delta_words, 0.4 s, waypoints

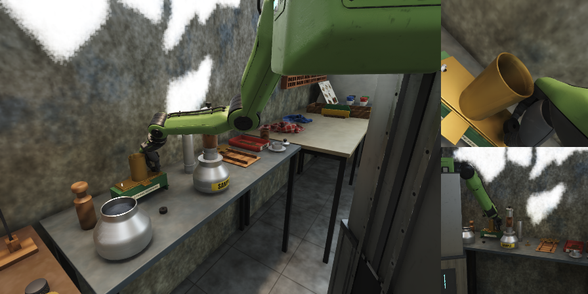R -268 380 818, 13 98 18, -80 0 60, 9, tips 14 29 124, 16 64 126, 7 44 70, -10 40 62. Base. Camera 480, -1 34 94, 100 2 0

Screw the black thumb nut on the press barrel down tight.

R right 1 away 1 tipnear 7 cw 18 tipleft 8 close 9t505526490i504473490m500500496r500501496 B500500500
